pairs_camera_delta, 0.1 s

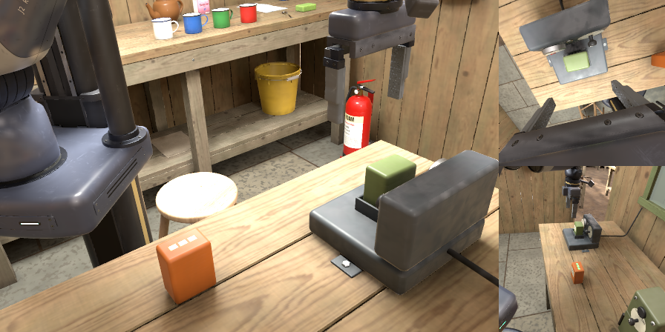R 159 -88 559, 7 86 50, -81 34 -47, 110. Camera 405, -6 -86 -50

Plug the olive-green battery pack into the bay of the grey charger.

position x=-8 y=-19 z=+1 rotation rx=+0.1 ry=-0.1 rz=+0.2 grip=+1
